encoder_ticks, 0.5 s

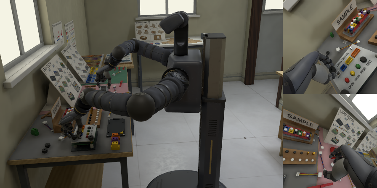R joints 103 30 -87 119 -112 100 -81, 486 -77 163, 0 0 -100, 97 -25 0, 29, tips 15 16 124, 15 78 125, 6 43 74, -10 40 66, -22 39 60. L joints 118 76 -122 118 -112 54 -134, 510 334 72, 0 1 -100, -100 8 0, 20, tips 17 -29 124, 24 -63 126, 6 -63 125, -10 -43 56, -22 -42 51. Torso joints 533. Base. Camera 10 1351 659, 17 -92 -35, -99 -17 -4
3220,2391,1055,3398,773,3191,1131,29,15,16,124,15,78,125,6,43,74,-10,40,66,-22,39,60,3388,2911,657,3394,768,2663,518,20,17,-29,124,24,-63,126,6,-63,125,-10,-43,56,-22,-42,51,533,0,0,2048

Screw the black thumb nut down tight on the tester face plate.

3220,2391,1056,3398,774,3191,1130,29,15,16,124,15,77,125,6,43,73,-10,41,65,-21,39,60,3367,2895,680,3412,708,2727,665,27,17,-26,124,24,-69,126,6,-67,125,-10,-43,59,-21,-40,54,532,0,0,2048
